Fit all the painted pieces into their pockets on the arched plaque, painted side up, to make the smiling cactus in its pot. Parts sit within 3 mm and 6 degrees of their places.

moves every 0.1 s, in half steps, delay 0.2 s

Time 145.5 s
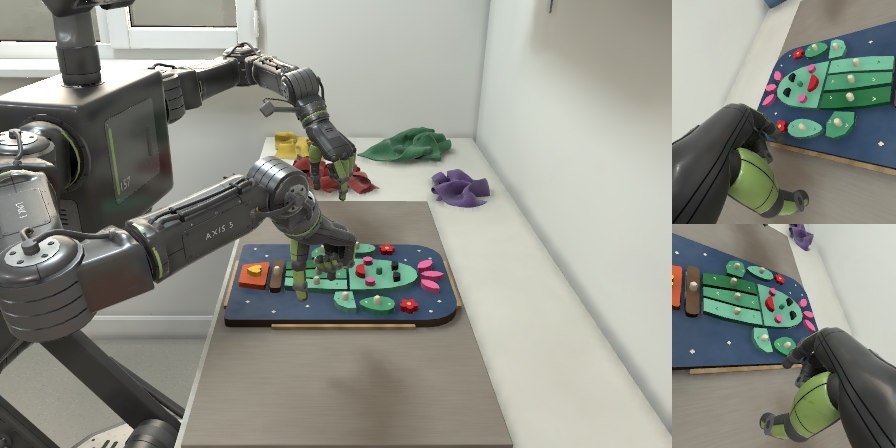C525 R495623461501600500557500582038t515510624i515583625m507543574r490540566l478539559e427583391 L496623560502600500437501578040t515491624i515415625m507457574r490460566l479461560e439577642

hold
hold
L498498501500500500500
hold
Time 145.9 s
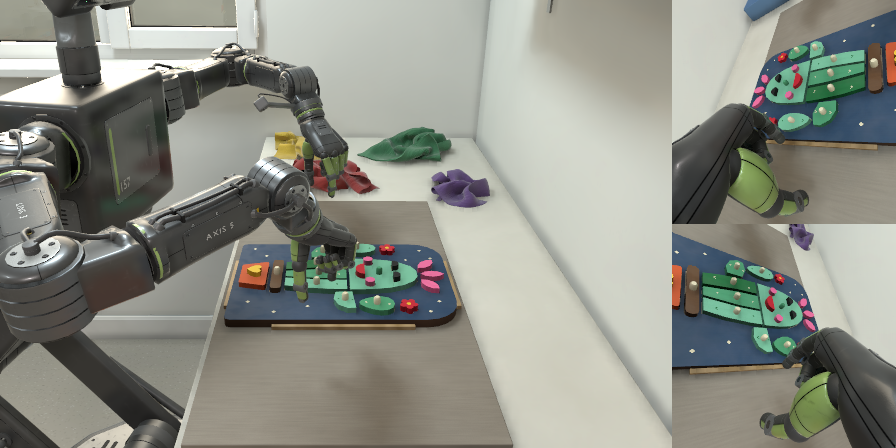C525 R495623461501600500557500582038t515510624i515583625m507543574r490540566l478539559e427583391 L494623562501600500441501581040t515491624i515415625m507457574r490460566l479461560e437577643

hold
hold
hold
hold
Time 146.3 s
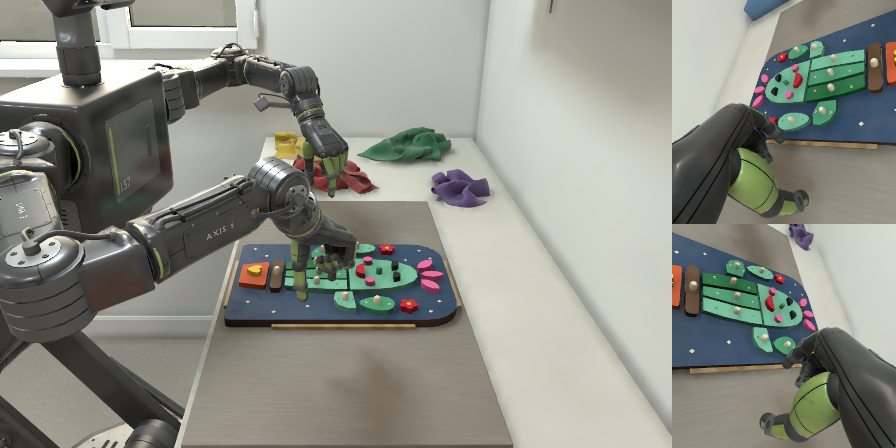C525 R495623461501600500557500582038t515510624i515583625m507543574r490540566l478539559e427583391 L494623562501600500441501581040t515491624i515415625m507457574r490460566l479461560e436577643

hold
hold
hold
hold
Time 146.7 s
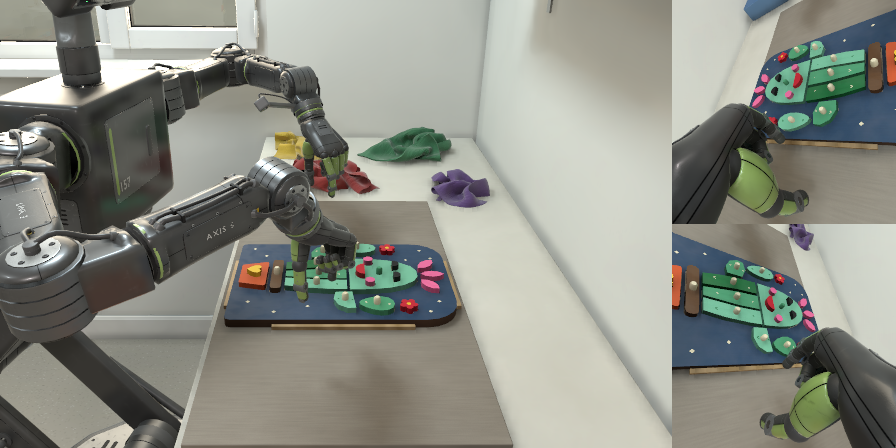C525 R495623461501600500557500582038t515510624i515583625m507543574r490540566l478539559e427583391 L494623562501600500441501581040t515491624i515415625m507457574r490460566l479461560e436577643

hold
hold
hold
hold
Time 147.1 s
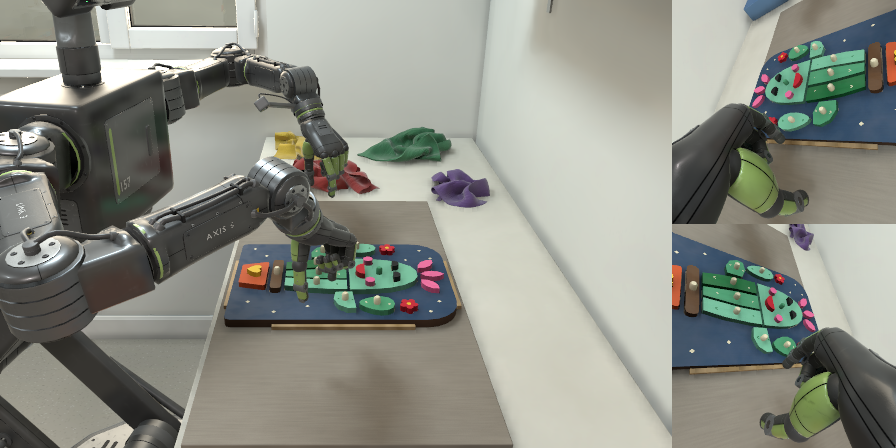C525 R495623461501600500557500582038t515510624i515583625m507543574r490540566l478539559e427583391 L494623562501600500441501581040t515491624i515415625m507457574r490460566l479461560e436577643

done
